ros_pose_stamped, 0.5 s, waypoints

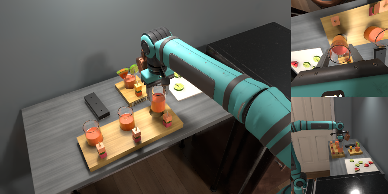R 527 126 1004, 0 0 -100, -20 98 0, 58. Base. Camera -83 330 1625, 69 -18 -70, -29 -96 -5
pose: {position: {x: 0.5272, y: 0.1256, z: 1.0036}, orientation: {x: 0.101, y: -0.995, z: 0.002, w: 0.000}}
gripper: {position: 0.0577}
base: {forward: 0.0000, left: 0.0000, turn_left: 0.000}

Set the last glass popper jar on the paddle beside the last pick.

pose: {position: {x: 0.5277, y: 0.1335, z: 1.0039}, orientation: {x: 0.101, y: -0.995, z: 0.000, w: 0.000}}
gripper: {position: 0.0506}
base: {forward: -0.0002, left: 0.0000, turn_left: 0.000}
